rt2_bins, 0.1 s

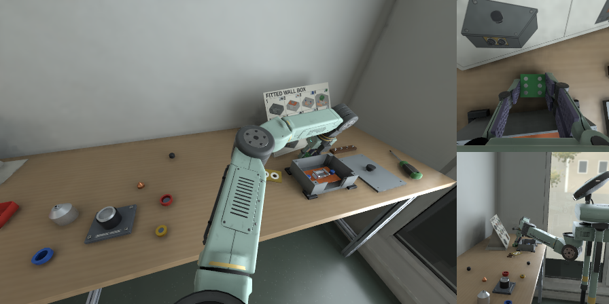R 705 -530 27, 36 -5 -93, -12 -99 0, 43. Base. Head -16 37. Camera 239 -23 490, 77 -21 -61, -27 -96 0

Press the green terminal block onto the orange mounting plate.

0 128 127 135 126 128 121 183 128 128 128 128 128
